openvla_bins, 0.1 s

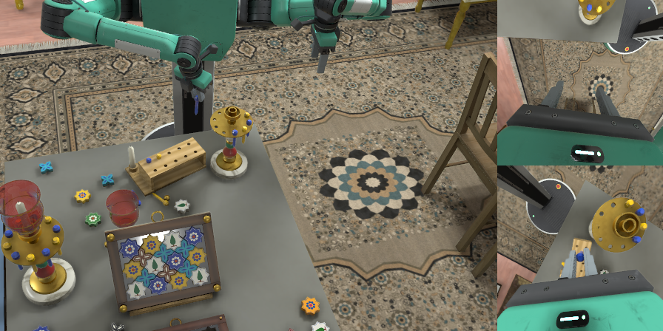R -160 -220 1776, 7 49 87, 83 45 -32, 15. L 207 -311 1676, -7 66 74, -15 -74 65, 65. Base. Camera 2298, 7 -66 -75

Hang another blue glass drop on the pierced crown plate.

146 122 128 129 133 132 0 128 128 128 128 128 128 151 128 128 128
